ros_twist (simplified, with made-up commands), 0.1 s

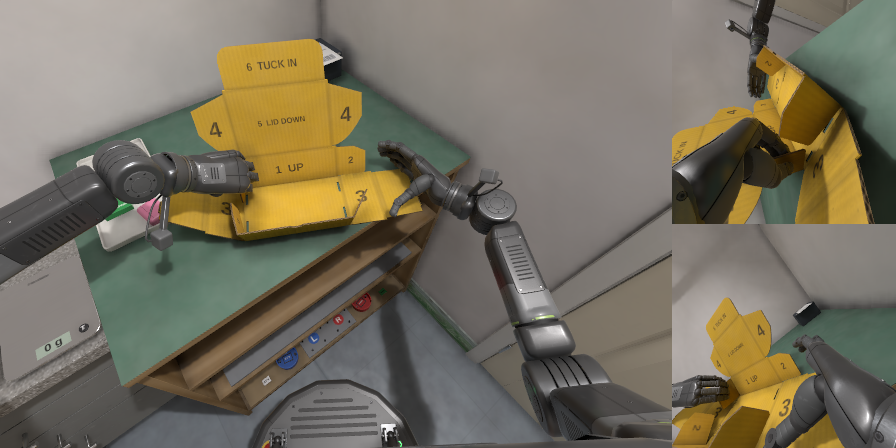R 532 -121 893, -1 99 -16, 99 4 15, 96, tips 15 -36 106, 21 130 107, 4 130 108, -13 131 104, -31 125 83. L 527 169 889, 62 4 -79, -8 100 -1, 0, tips 15 -40 124, 21 -53 125, 4 -53 125, -13 -52 121, -27 -50 109. Base. Head -2 52. Camera 88 -16 1364, 58 -1 -82, -4 -100 -1

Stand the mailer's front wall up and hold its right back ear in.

right_twist: {linear: {x: 0.142, y: 0.002, z: -0.012}, angular: {x: -0.20, y: -0.15, z: 0.72}}
right_gripper: {position: 0.096}
right_thumb: {thumb_x: 0.000, thumb_y: 0.000, thumb_z: 0.000}
right_index: {index_x: 0.000, index_y: 0.000, index_z: 0.000}
right_middle: {middle_x: 0.000, middle_y: 0.000, middle_z: 0.000}
right_ring: {ring_x: 0.000, ring_y: 0.000, ring_z: 0.000}
right_little: {little_x: 0.000, little_y: 0.000, little_z: 0.000}
left_twist: {linear: {x: 0.004, y: 0.002, z: -0.003}, angular: {x: 0.00, y: 0.00, z: 0.00}}
left_gripper: {position: 0.000}
left_thumb: {thumb_x: 0.000, thumb_y: 0.000, thumb_z: 0.000}
left_index: {index_x: 0.000, index_y: 0.000, index_z: 0.000}
left_middle: {middle_x: 0.000, middle_y: 0.000, middle_z: 0.000}
left_ring: {ring_x: 0.000, ring_y: 0.000, ring_z: 0.000}
left_little: {little_x: 0.000, little_y: 0.000, little_z: 0.000}
cmd_vel: {linear: {x: 0.000, y: 0.000}, angular: {z: 0.00}}
head: {pan: 0.00, tilt: 0.00}
